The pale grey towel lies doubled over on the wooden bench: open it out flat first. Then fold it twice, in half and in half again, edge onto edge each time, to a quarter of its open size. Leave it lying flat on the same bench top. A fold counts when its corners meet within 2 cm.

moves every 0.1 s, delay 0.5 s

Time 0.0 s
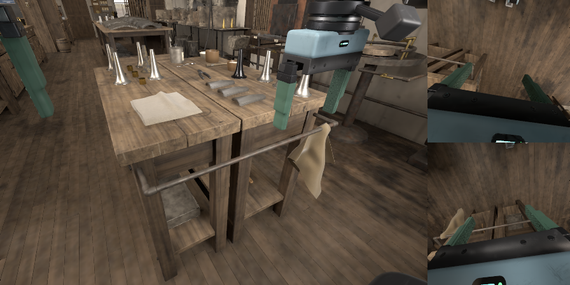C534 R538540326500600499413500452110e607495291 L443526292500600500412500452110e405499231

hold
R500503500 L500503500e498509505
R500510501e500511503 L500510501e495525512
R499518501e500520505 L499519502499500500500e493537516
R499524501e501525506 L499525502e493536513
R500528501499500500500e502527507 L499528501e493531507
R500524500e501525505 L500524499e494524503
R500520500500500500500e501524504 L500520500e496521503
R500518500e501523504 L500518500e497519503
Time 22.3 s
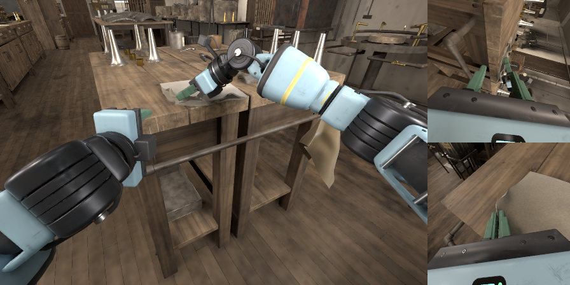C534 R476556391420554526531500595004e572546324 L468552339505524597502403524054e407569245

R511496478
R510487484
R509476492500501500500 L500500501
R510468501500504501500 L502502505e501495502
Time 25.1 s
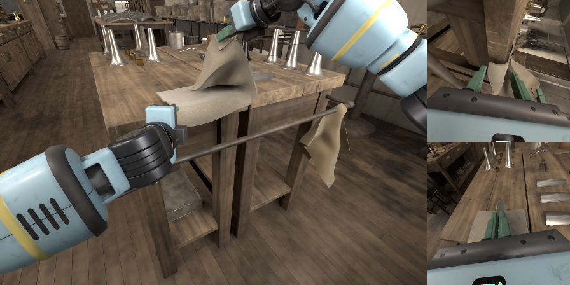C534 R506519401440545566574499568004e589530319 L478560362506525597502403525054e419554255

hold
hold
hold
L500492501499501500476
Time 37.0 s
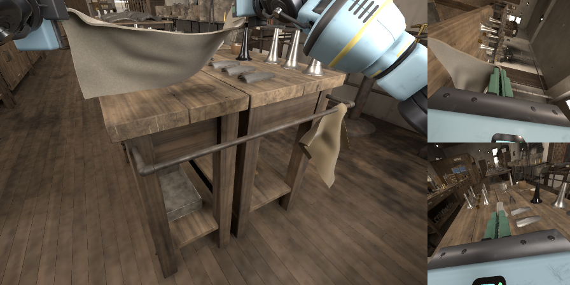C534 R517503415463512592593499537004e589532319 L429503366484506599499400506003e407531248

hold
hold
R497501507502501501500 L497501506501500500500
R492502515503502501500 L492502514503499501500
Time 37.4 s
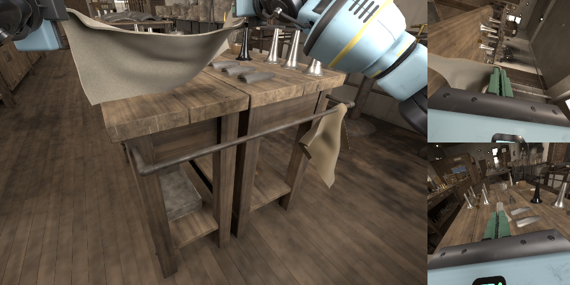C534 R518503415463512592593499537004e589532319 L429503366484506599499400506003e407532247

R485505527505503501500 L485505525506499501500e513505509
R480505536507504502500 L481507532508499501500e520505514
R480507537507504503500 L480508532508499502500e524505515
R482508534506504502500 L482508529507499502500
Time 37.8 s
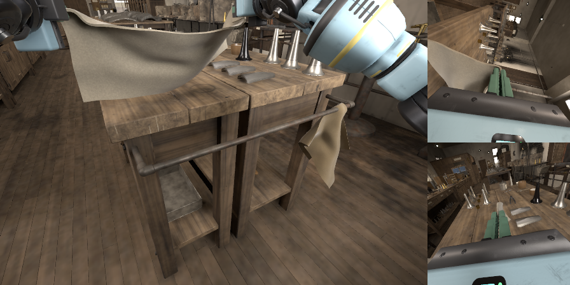C534 R517503416463512592593499537004e589532319 L429503366484506599499400506003e407532248

R486512528504504501500 L485512525505499501500
R489522522 L487522520
R494532517498501500500 L490532513499500500500
R499538509494500498500 L495538504494500499500
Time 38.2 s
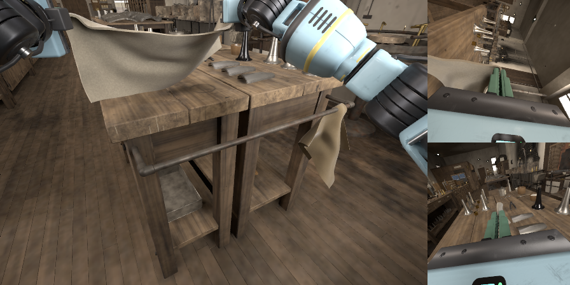C534 R511505428467504594594499533004e577532322 L422506377483498599500400498003e413533251

R504537499490499497500e513507501 L500537494491500498500
R509535490487497496500 L506534485489500497500
R513532484486496495500 L511531478488500498500e467512486
R514530479487495495500 L515529473490500498500e467511483
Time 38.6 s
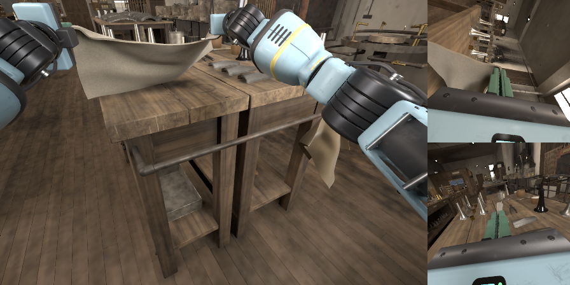C534 R505514440471500596596499529004e560534323 L416514387482492598501400493003e426535258

R514527476489494495500 L516528470492500499500
R514526474490494496500 L517527469494500499500
R515524474490494496500 L518525469495500499500
R515522475491494496500 L518523470495500499500e483512486
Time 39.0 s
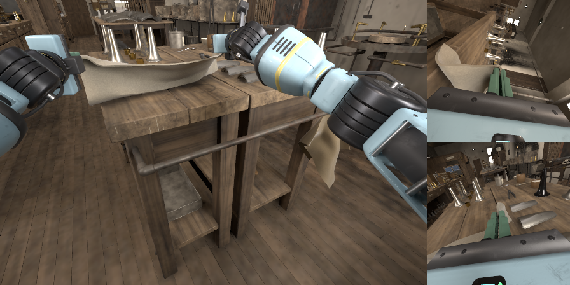C534 R507529438468516593595500532004e564538324 L417529384482506598498400506003e419542256

R514520476493495497500 L517521472496500499500e486509487
R513519476494496497500 L516520473497500499500
R512518477494496497500 L515519474497500499500
R512516478494496497500 L514518475
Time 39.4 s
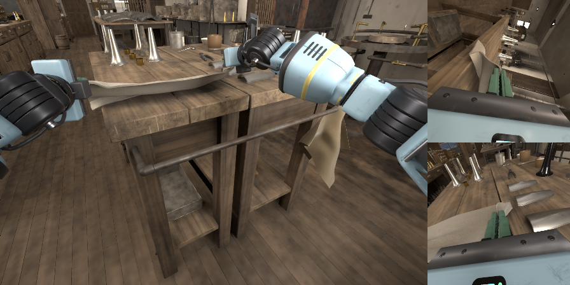C534 R514541427462532587592499540004e580541323 L424541370482517597497401517003e406549248

R511514481495496497500 L512515479498500500500e493507493
R507510487496497498500 L509511485498500500500e495501495
R504507492497498499500 L505506492e497499497
L502503497
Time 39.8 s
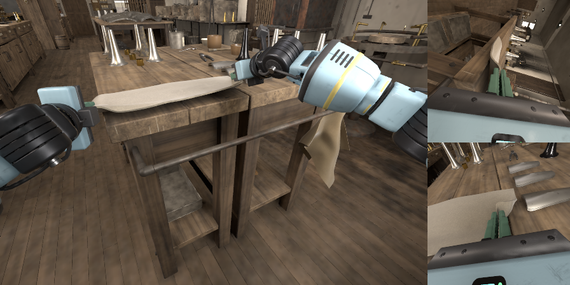C534 R519549417459543580589499546004e592543319 L431550358483522596496402521003e400555243

L501501499499500500500
L500500500
hold
hold
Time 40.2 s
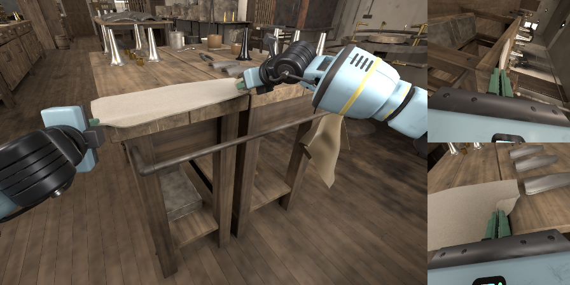C534 R523554410457549576587499550004e600544316 L436556350483524596496403524003e396559239

R500500501500499500520 L500500500500500500540
R501500501 L500501500500500500540
R502499501 L500502500499500500540
R503499501 L500501500499500500533
R503498502 L500501500e499496500
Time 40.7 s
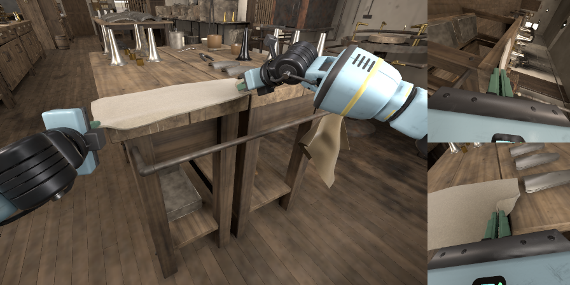C534 R523555409457550575586499550004e601544316 L436556349483525595496403524003e396558239

R504498502 Le498495499
R505498503 L500502500
R509499504 L501502498e498497499
R515499507 L501502496e497495498
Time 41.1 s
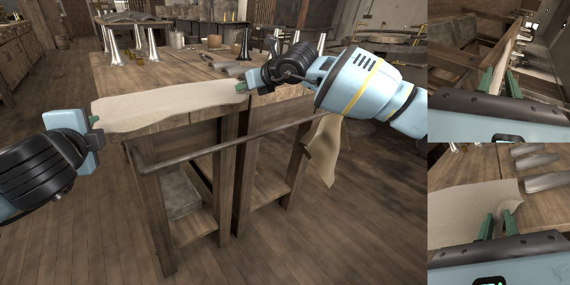C534 R524555410456550575586499551024e601544316 L436557349483525595496403525035e396558239

R519497509 L501501495e496494497
R520494509 L502502494e496492497
R518493507 L502502492e495492496
R514487503 L503502489e494490495
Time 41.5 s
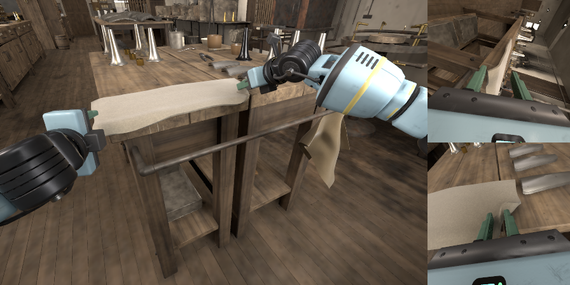C534 R526554411456550575586499551024e601544316 L436557349483525595496403525054e396557239

R508482499 L504504488e494488495
R503483497 L503502490e495489495
R501488497 L503502493e497492497
R500494498 Le498496498
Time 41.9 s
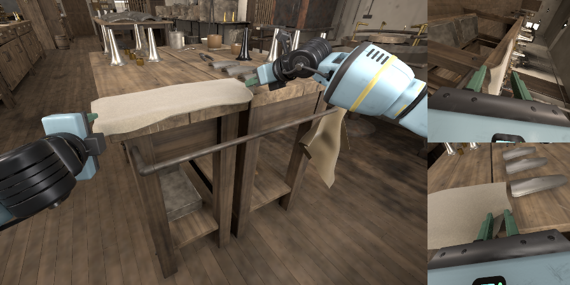C534 R533552414456550575586500551024e603544314 L436558347483525595496403525054e394554238

R500499499500501500500 L500501499
R500500500
hold
R500500500500500500530
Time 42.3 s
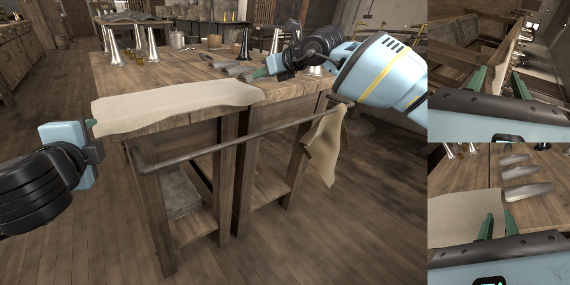C534 R537546414456550575586500551024e605542314 L438559342483525595496403525054e392550236

R501500498498501504500
R503500494496503509500
R505500490494506516500
R507499486491509522500
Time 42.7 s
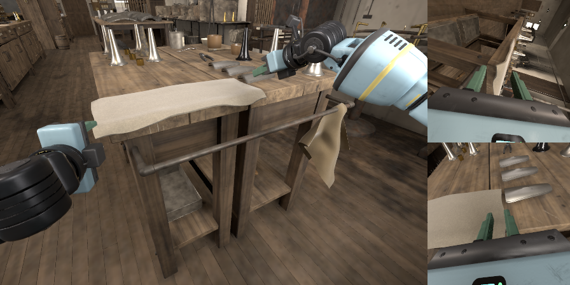C534 R537545413456550575586500551024e605541314 L438559341483525595496403525054e392549235

R509499484489510525500
R509499484489510526500e521501486
R508502484488510527500
R507505484487510527500
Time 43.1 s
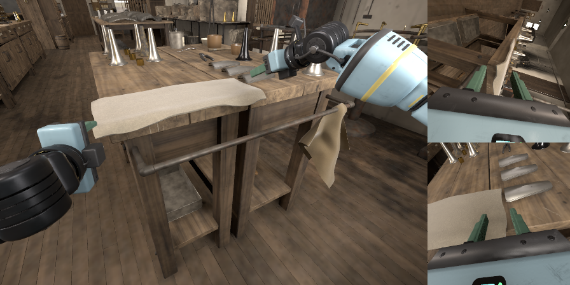C534 R538544412455549575587507549054e606542313 L438560341483525595496403525054e392549235

R506510484487508527500
R505514484487507527500
R504515485486507527500 L500500500
R503516487486506526500
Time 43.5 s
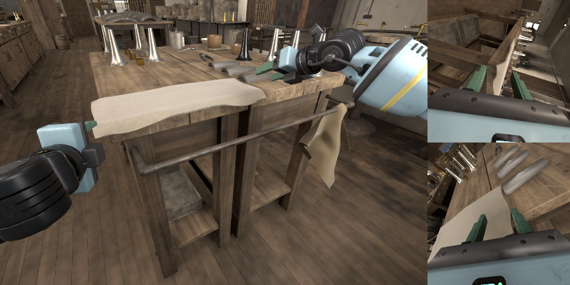C534 R541544406449542575584543532054e615543307 L438559341483525595496403525054e392549235

R501519490486505526500
R500522494486504524500
R499518498490503518500
R499512499494502512500
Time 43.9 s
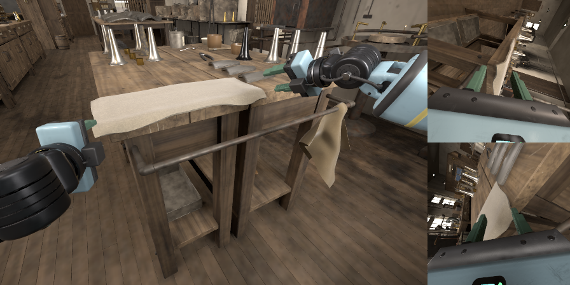C534 R544547399444535575562578510054e623546300 L438559341483525595496403525054e392549235

R499506499497501506500
R500502500
hold
hold
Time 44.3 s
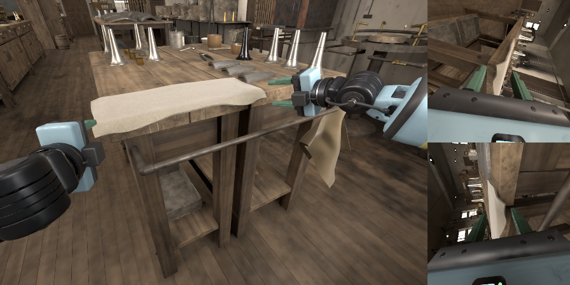C534 R545555394438527574527595488054e628547295 L438559341483525595496403525054e392549235

R498500502 L500500503
R495500505 L500500506
R491499510 L499499511
R488499513 L499499515e507510506
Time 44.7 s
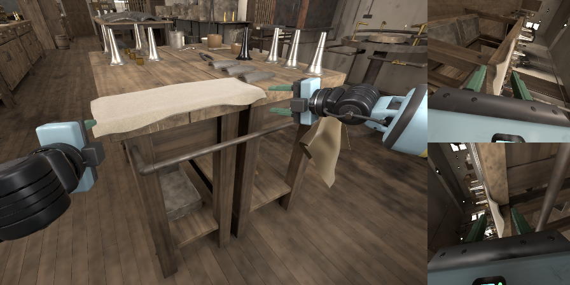C534 R545558394437524574516597482054e628548294 L438559341483525595496403525054e392549235

R487499514 L499499517500501499500e509516507
R488499513500500500460 L499500516500501499460e509515507
R491499510500500500460 L499498511500500500460e507508506
R494498507500500500460 L499498507500500500460e504502504
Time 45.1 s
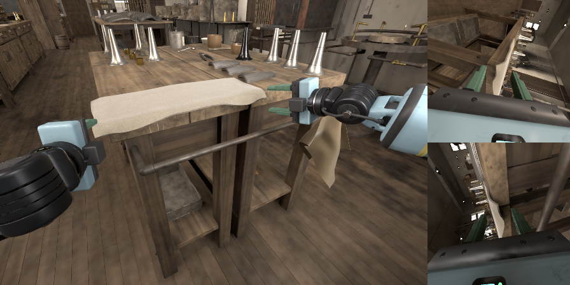C534 R544558395437524574516597482054e627549296 L438559342483525595496403525054e392549236

R498498503500500500467 L500496503500500500466
R499498500 L500497501
R500498500 L500497500
L500498500
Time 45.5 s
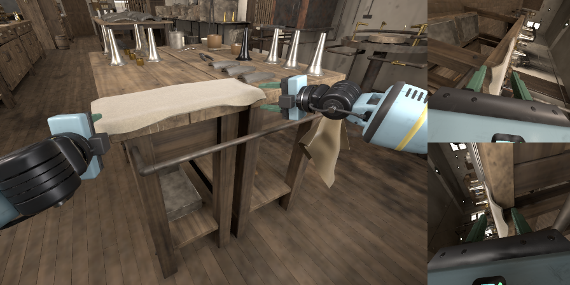C534 R538558401437524574516597482047e622550301 L438559349484526595495403525048e396554239

hold
hold
hold
R503499497499500499500 L502500495
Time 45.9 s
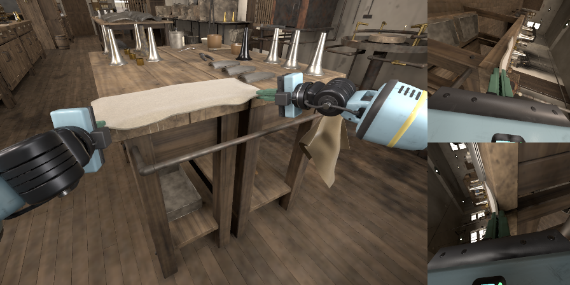C534 R537557403437524574516597482003e620550303 L438557351484526595495403526003e397554240

R506499493 L505499490499500500500
R510498487498500498500 L509498482498500500500
R513498482497500497500 L513497475497500499500e495496495
R515497480497500497500 L514498472497500499500e495494495
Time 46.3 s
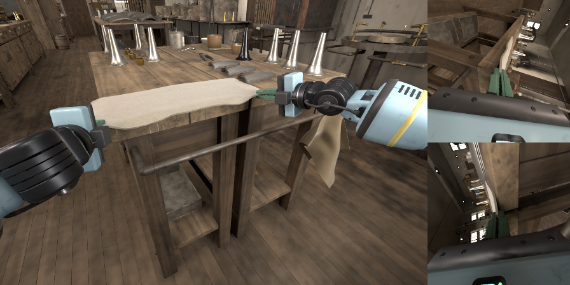C534 R537557403437524574516597482003e620550303 L438557351484526595495403526003e397554241

R515497481497500497500 L513498474497500500500e495494496
R511498486 L510499480497500500500e497496498
R507498491498500498500 L507499487e499497499
L503499494
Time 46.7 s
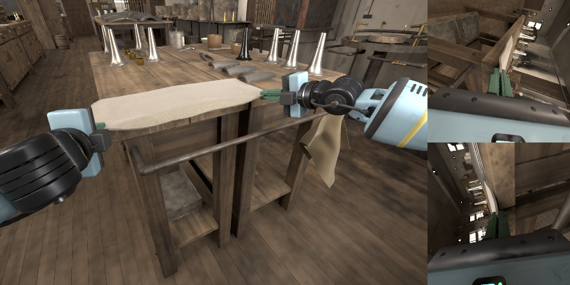C534 R540557399437527573518596480003e622549301 L441556345484528595495404527003e396554239

R501500499 L501500498499500500500
R500502500500500500500
R500501500
hold
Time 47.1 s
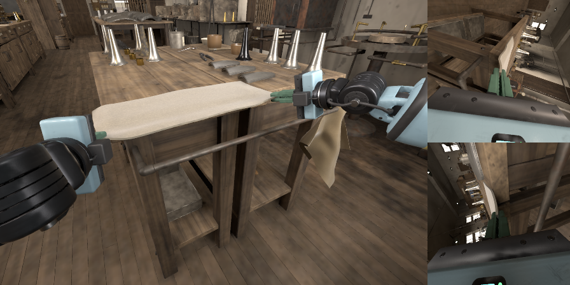C534 R545555391438532572521595476003e628547294 L446555335484531594495405531003e394552238

hold
hold
R500494502500501500500 L499494502
R499487505500502499500 L498487504499500499500
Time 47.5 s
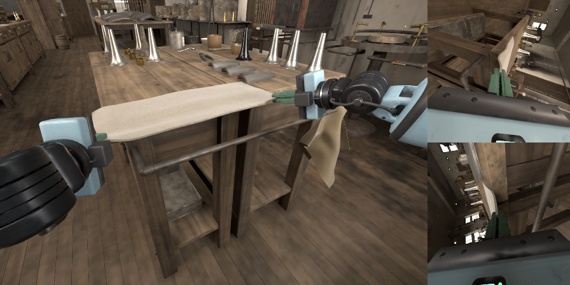C534 R546556391438533572522595476003e629547293 L446556334484532593495405532003e394552237

R497479509498504497500 L496478508497500499500
R495474514495505496500 L494473513494500499500
R493472519492506494500e474492526 L491472518490500498500e510471509
R491475523490506491500e466487531 L489475522487500498500e514469511
R488479526489506490500 L487479526485500497500e520472515
